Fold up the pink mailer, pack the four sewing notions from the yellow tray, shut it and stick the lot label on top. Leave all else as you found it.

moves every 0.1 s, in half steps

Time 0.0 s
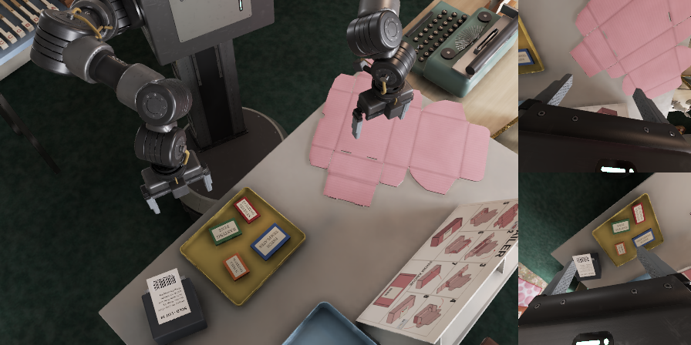C560 R441752379500600500591500542110e396677423 L553761429500600500591500543110e554682491

hold
R500496500 L500496500
R500486500e500486500 L500486500e500486500
R500472500e500472500 L500472500e500472500
R501458502e500458500 L500456500e500458500
R499448503e501452502 L499448503e498452501
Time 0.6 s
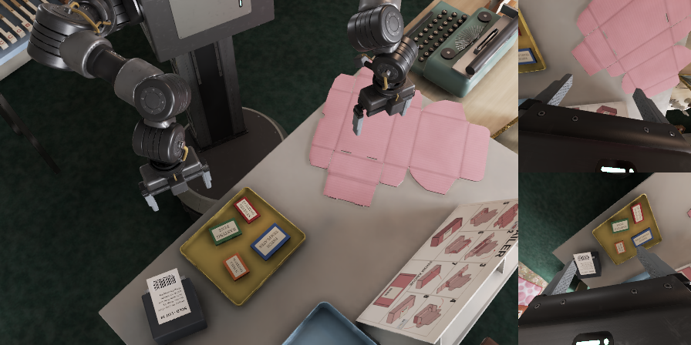C560 R442747379500600500591500542110e396672423 L553756429500600500590500543110e554677491

R498442501e502448504 L498442501e496448502
R500448500e501452502 L500448500e498452501
R500452500e503454501 L500452500e498454501
R500456500e500456500 L500458500e500456500
R500456500e500456500 L500456500e500456500
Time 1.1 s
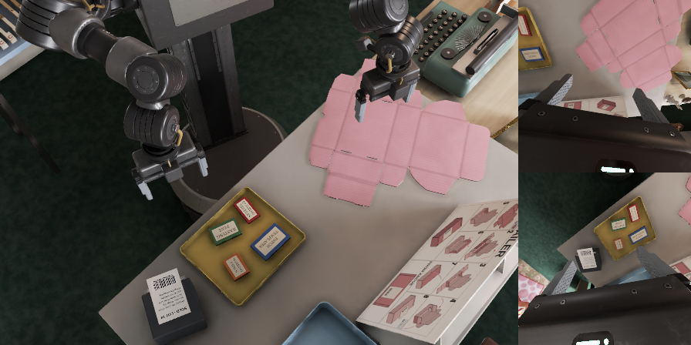C560 R441735379500600500591500542110e397660424 L553744429500600500590500543110e554665492

R500456500e500456500 L500456500e500456500
R500456500e500456500 L500456500e500456500
R500456500e500456500 L499458503e502456499
R501454502e500456500 L499456503e500456500
R500456500e500456500 L500456500e500456500
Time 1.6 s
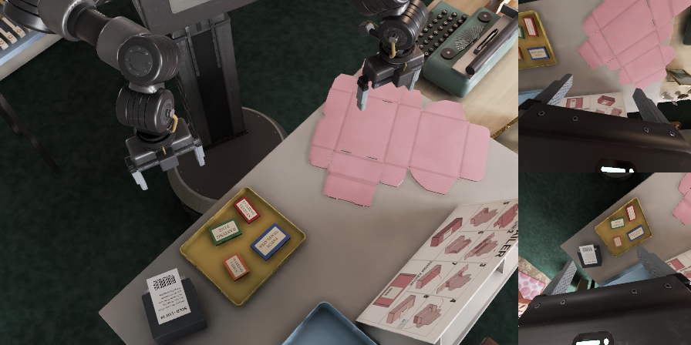C560 R441723379500600500591500542110e397649424 L553732429500600500591500543110e554654492

R500456500e500456500 L500456500e500456500
R500462500e498458496 L500460500e502458499
R500470500e496462495 L500468500e506462499
R500484500e496478495 L500484500
L500496500
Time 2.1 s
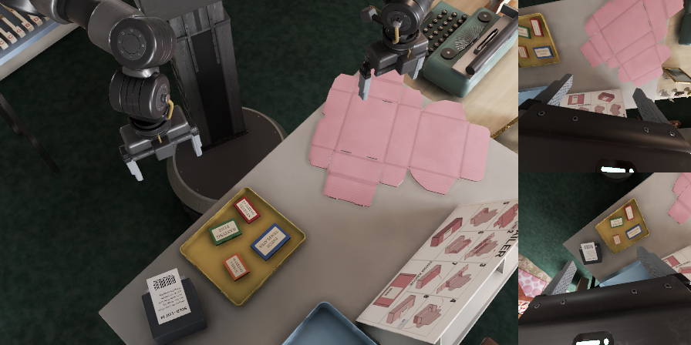C560 R441715379500600500591500542110e396640423 L553724429500600500591500542110e554645491

hold
R500498500
hold
hold
B500500502
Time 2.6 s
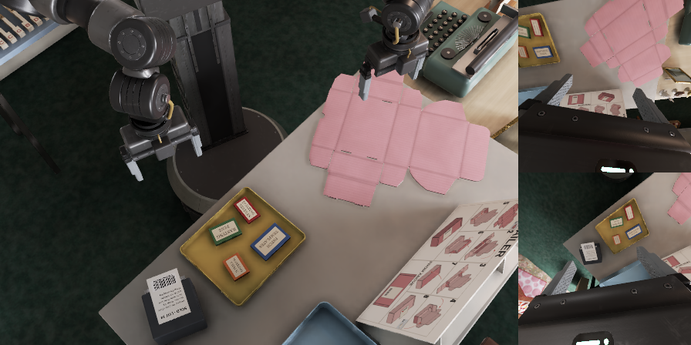C560 R442715379500600500591500542110e396640423 L553724429500600500591500543110e554645491

B500500512
B501500528
L505500502 B502500546
R509498505 L509500505 B502500559
R511498504 B502500568
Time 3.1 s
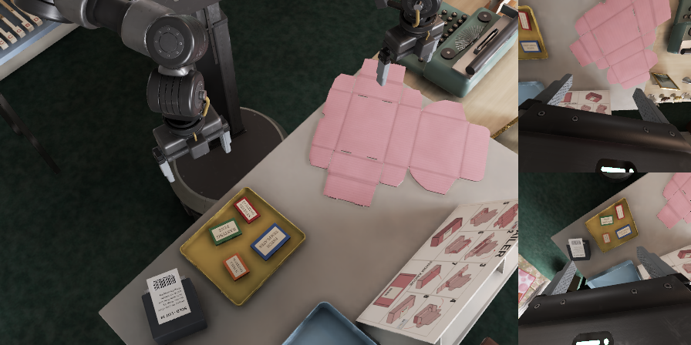C560 R460715380500600500585500553110e410640419 L565724442500600500585500553110e560645505

L505500506 B503500571
R501498502 B503500569
B502500562
B501500550
L495498498 B501500533
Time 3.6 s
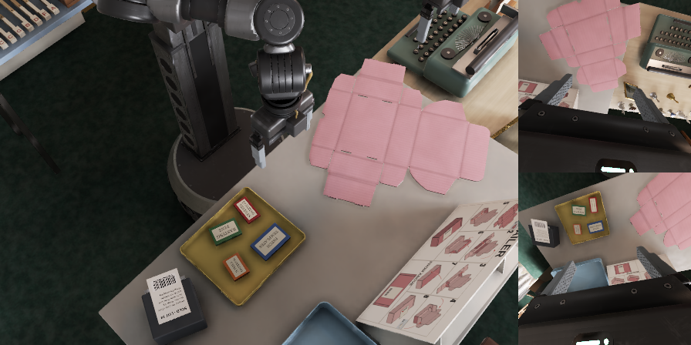C560 R499715389500600500571500571110e441640415 L586724473500600500571500571110e566645533

R493500499 L496498495 B501500516
R492500497 L495498494
R493500494
hold
hold
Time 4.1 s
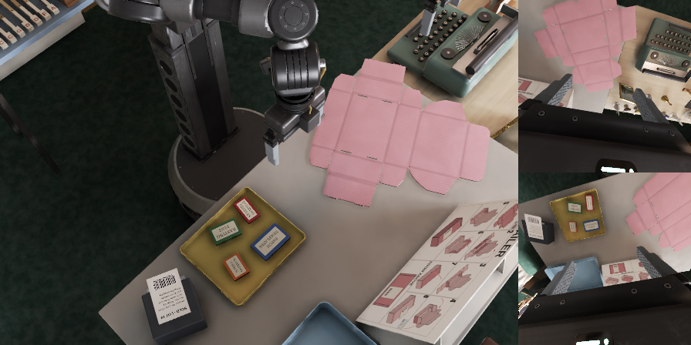C560 R502715389500600500569500573110e444640414 L588724476500600500569500573110e566645536

hold
hold
hold
hold
hold
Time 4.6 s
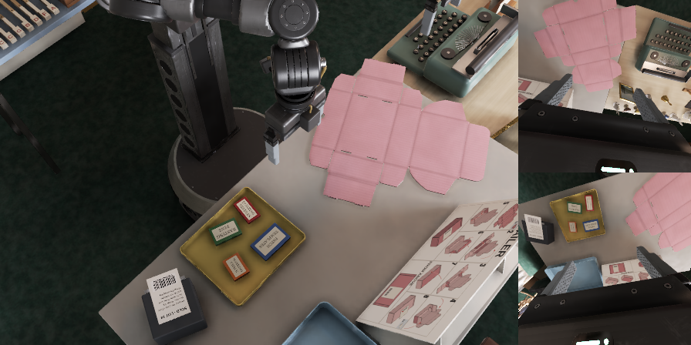C560 R502715390500600500569500572110e444640414 L588724477500600500569500573110e566645536

hold
R521540528500464491460 L488538508491536500460
R544582557501428484460 L475578512482572499460
R556606575499406478460 L467602515478592499460
R562606577495404476460e502546471 L466602511476596496460
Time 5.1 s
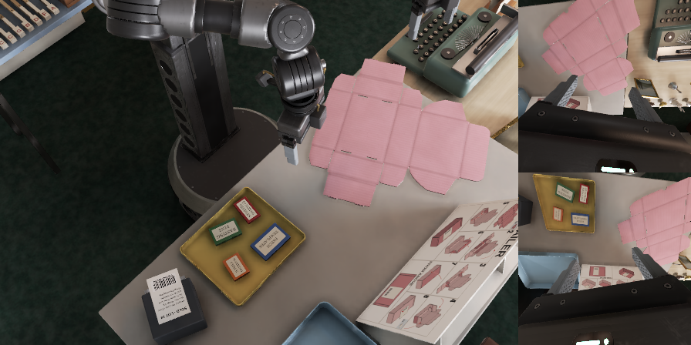C560 R507725396506600501544496590095e442646409 L584733478499600493587504548093e574650544

R561606575493406475460e513546476 L466602511476594491460e550560552
R559608576490406474460e524554480 L460600509474594487460
R562604577487406471460e531572477 L461598507475592485460
R563604581484406470462e538578483 L459598508474594481463e538578535
R563602579480408470500 L461596507474590477500e536584536
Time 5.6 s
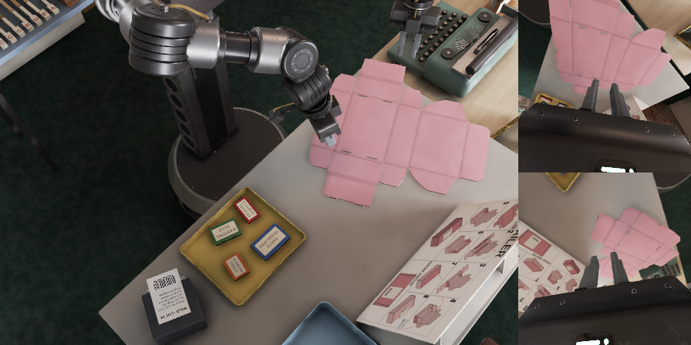C560 R524753417527596506459506591016e449660404 L575760480495596473592494462014e584665554

R563604581475408470500 L460598509473588475500e535600537
R565602585471410469500e555586505 L458596508471588471500e526594532
R563600585468412468500e554598508 L458596508472588467500e520594530
R561602586465414467500e551612510 L457594507470586463500e512604532
R559602585463414466500 L457596507471584461500
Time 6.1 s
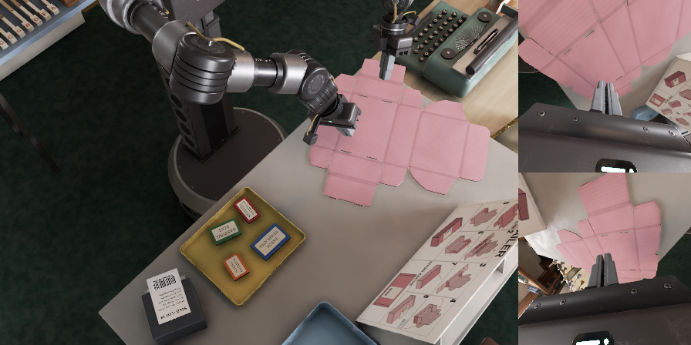C560 R539778437544589510414538534003e462681406 L564784482492589455538461416002e591689561

R552610575460416466500 L465600505469582457500
R543616564458420466500e525630521 L475602503469578457500e497616537
R525628541465440472500e504644514 L488604503475560465500e491606528
R512632521476460480500e486648513 L494604501483542473500
R502604504486480489500e487606515 L497582497491522484500
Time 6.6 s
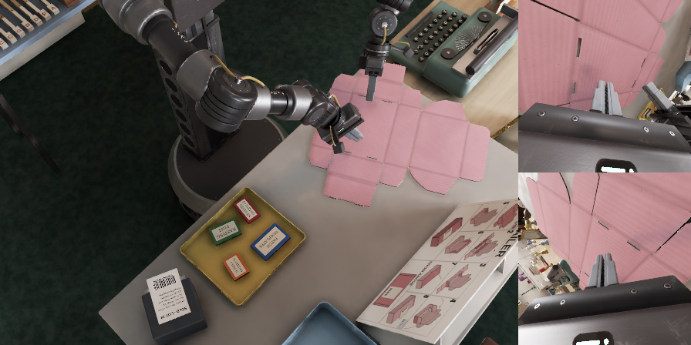C560 R548805450556582514423557473003e468712412 L559807483489581443477442422002e590714567

R497566499 L497556499
R500528500498498496500 L500526500
L501512502
hold
hold
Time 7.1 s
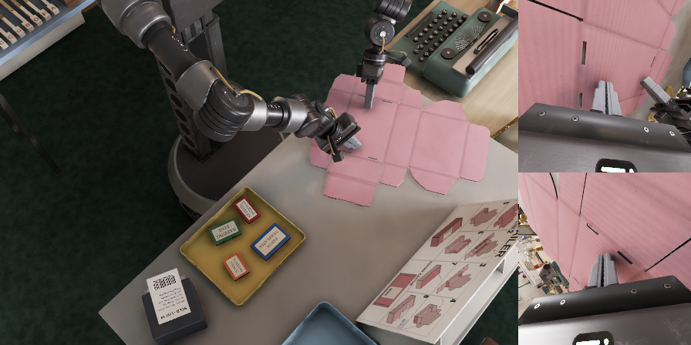C560 R548815450559580514427559466002e467720413 L559815482489580441470441426002e588719566

hold
R490508502 L492508502
R479506503 L482506504
R463506506 L461506507
R448508506 L446508507
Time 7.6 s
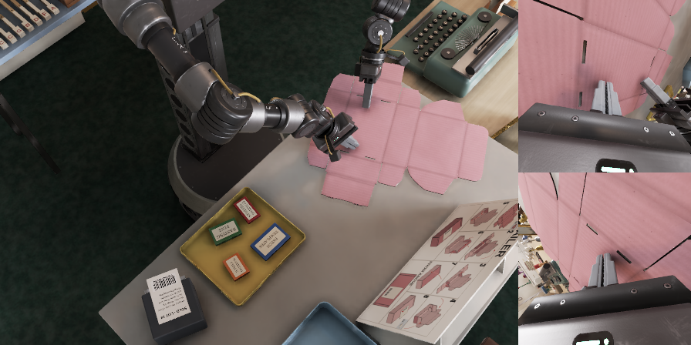C560 R546815450559580513427560466002e465719411 L557815483490580441470441425002e588719567

R438510509e462512475 L434508506
R437510507e453520473 L435510501
R440510508e457520478 L435510503
R440510508 L436510505
R440510508 L439510501
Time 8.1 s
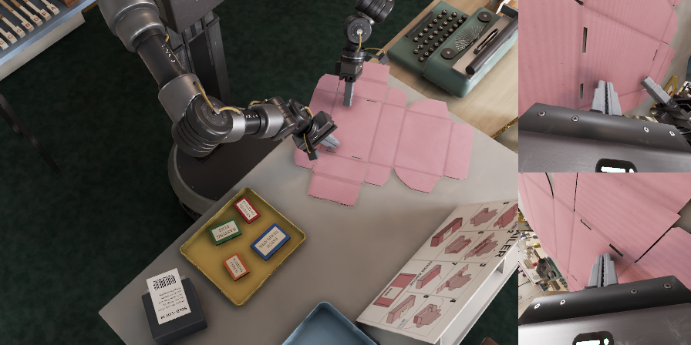C560 R533815451559580513427560466002e454722405 L544815484490580441470441425002e587723564

R440510508 L436510505
R499500498500500500500 L499500498500500500500
hold
hold
hold
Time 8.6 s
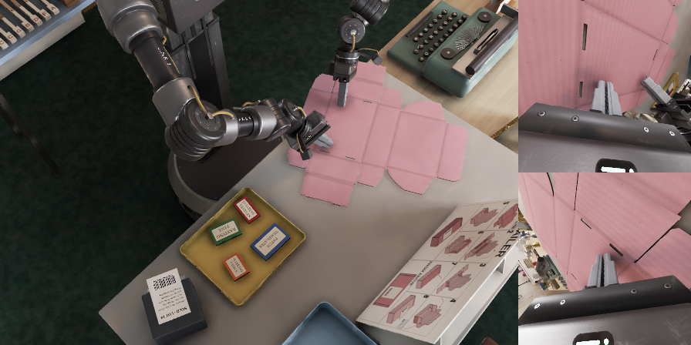C560 R529815451559580513427560467003e452722403 L540815484490580441470441425002e587724563

hold
hold
R499486498 L499486498
R499466498500498500538 L500466500499500503538
R493428494500486500500e492436477 L498440505489502520500
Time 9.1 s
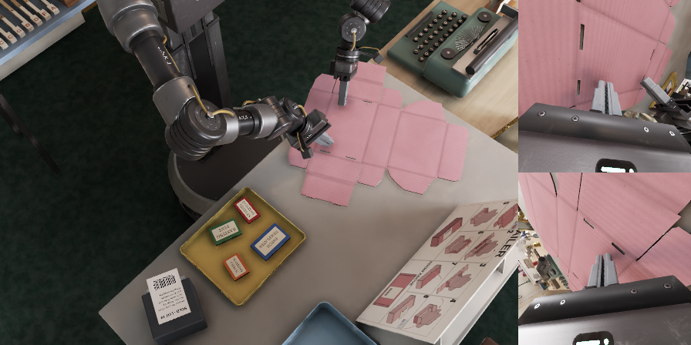C560 R529812451559580513427560466003e452720403 L540812484489580441470441425002e587722564

R480402489497470499500e478408466 L490428516478506539500
R461390476495446494500 L473438537461502555500
R440402466494424487500 L455462560448496559500
R427412456495414476500e381444451 L446486575438484552500e477554599
R421414453499414465500e373462459 L446494580432470540500e428614621
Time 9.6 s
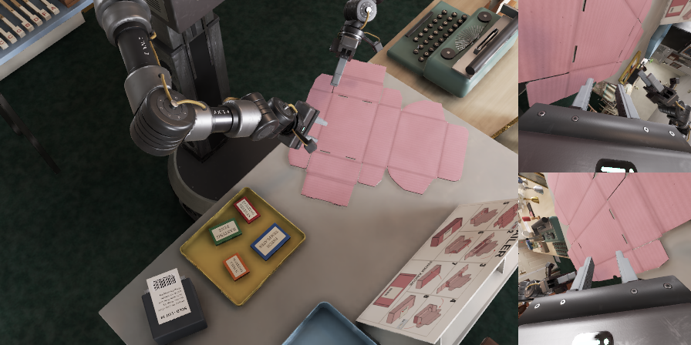C560 R519788445553576537456562435040e437700392 L532800494464547419501414449040e586727590

R419418447501420458500 L447500577435454521500
R419420447502424451500 L447506586439440506500
R422416454501430440500e395486487 L445504596449428486500
R418416456502434433500e398500494 L447512590465426472500
R418418452502442427500 L458534561481440469500e341618531
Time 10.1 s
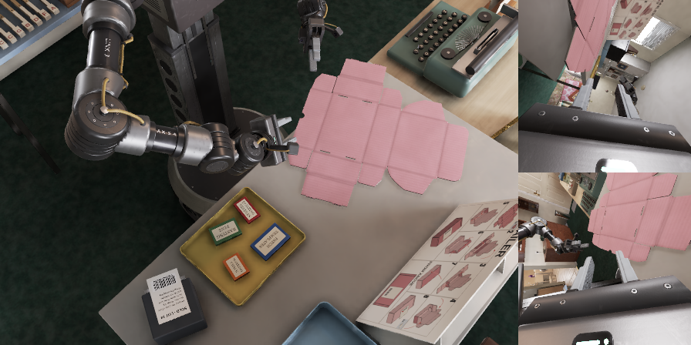C560 R501770435549556566522565428040e409695388 L521800511500508400515401492040e557761610

R423422447502448427500 L470560531492456473500e356590522
R444444460503466448500 L485558511497474484500e398556514
R472470482503484477500 L495536504499488494500e447526509
R493490499 L503514503e483508506
hold
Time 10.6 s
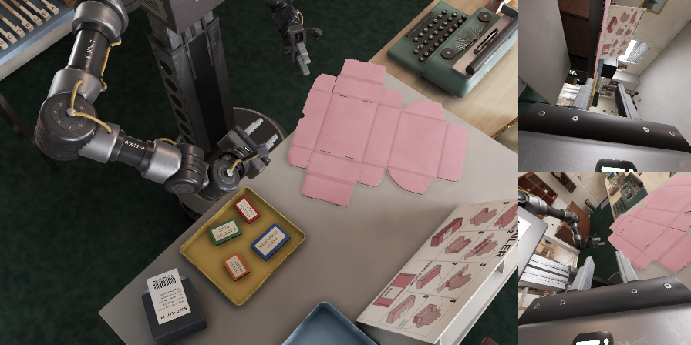C560 R487757426547536581566547441040e397694388 L516810518526500403500400500040e536773614

hold
hold
hold
hold
hold
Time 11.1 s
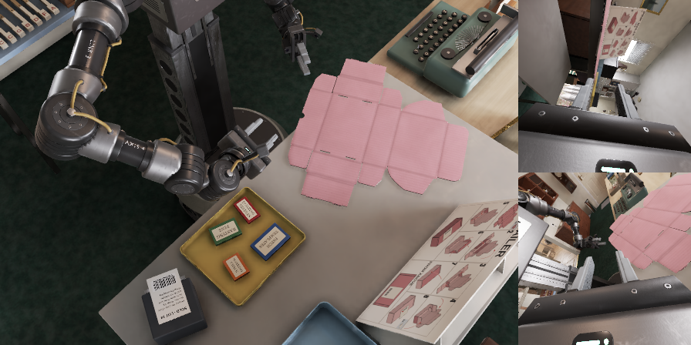C560 R487756426546536581566547442040e397694388 L516811518526500404500400500040e536773614

R501498502
hold
hold
R500500500
hold
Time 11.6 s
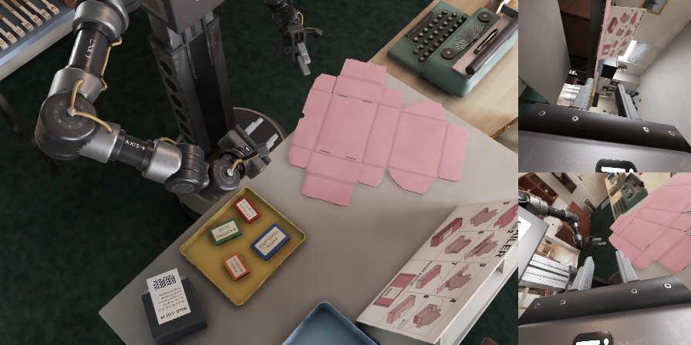C560 R487756426546536581566547442040e397694388 L516811518526500404500400500040e536773614

hold
L506524480e484510494
L511542457e475520479
L517538437
L520518427
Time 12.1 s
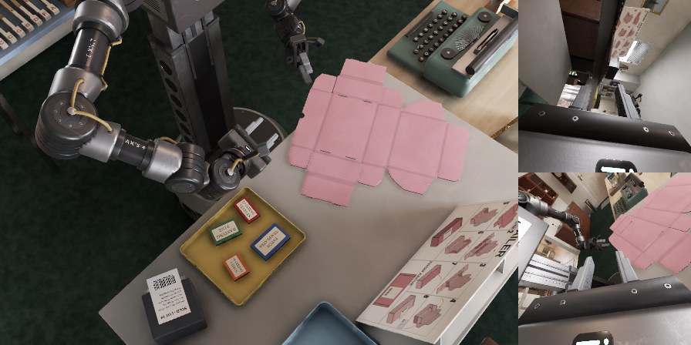C560 R488756426546536581566547442040e398694388 L518816511526499404500400501040e532776610

L522506419
L523502421
L519502436
L512500455
L505500478
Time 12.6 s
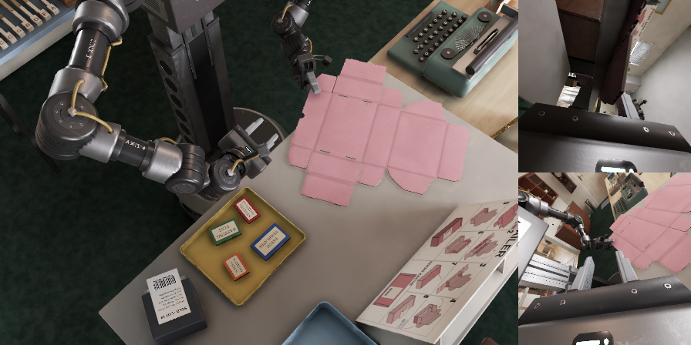C560 R488756426546536581566547442040e398694388 L523817494526500404500400500040e533780599

hold
hold
L501500502500500500493
hold
L500500500
hold
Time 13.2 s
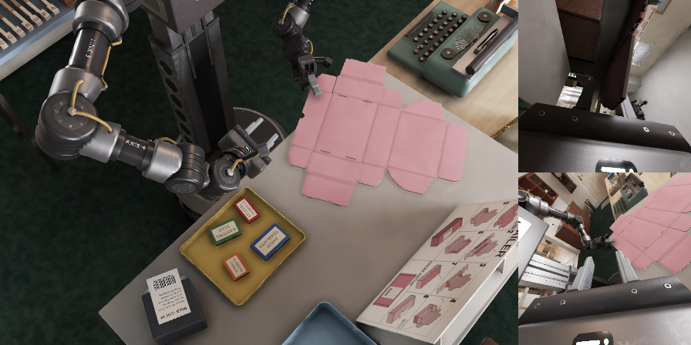C560 R488756426546536581566547442040e398694388 L523817493526500404500400500033e534780599

L500500500500500500493
hold
L500500500500500500493
hold
L500500500500500500493
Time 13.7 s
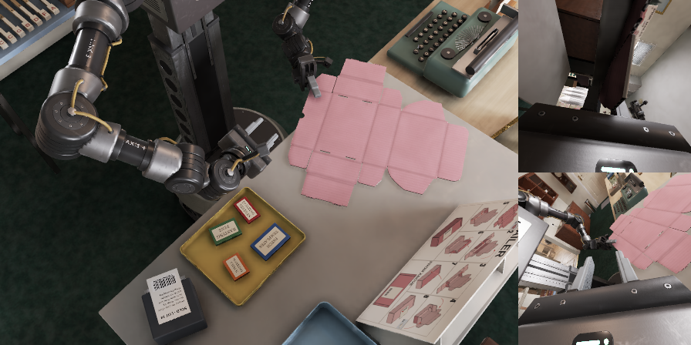C560 R488756426546536581566547442040e398694388 L523817493526500404500400500019e534780598

hold
L500500500500500500495
hold
L500500500502500499497
hold
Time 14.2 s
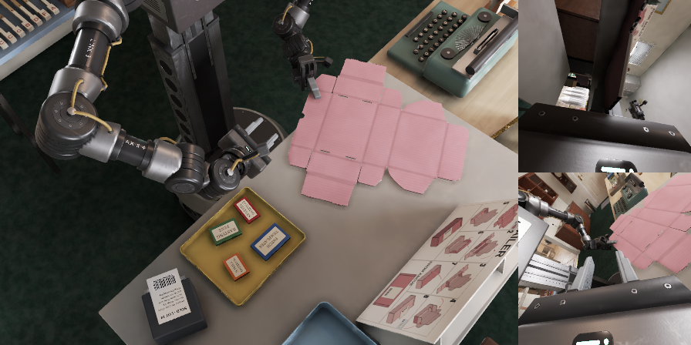C560 R488756426546536581566547442040e398694388 L523817493527500404500400500003e534780598

hold
hold
L500502500499502498500
L499492503496508491500
L500482504493518479500
L501476506490522474500
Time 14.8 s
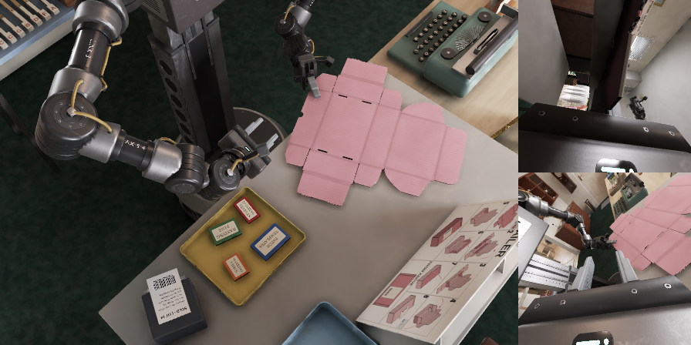C560 R487756426546536581566547442040e398694388 L523816493523497403496400502003e536779599

L500476509485522472500
L498476514483520473500
L499478516484520470500e528486494
L498480519484518470500e527486492
L498482521482518471500
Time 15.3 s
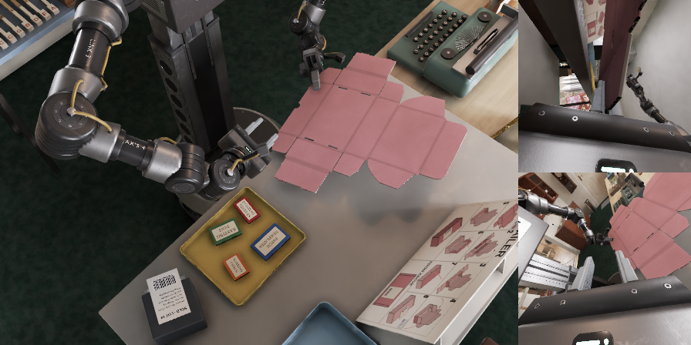C560 R487756426546536581566547442040e398694388 L523810496501482402472406517003e544775598

L499484522481518473500
L499486522479518474500
L499486522479516472500
L497488521479514474500
L499492516485510482500
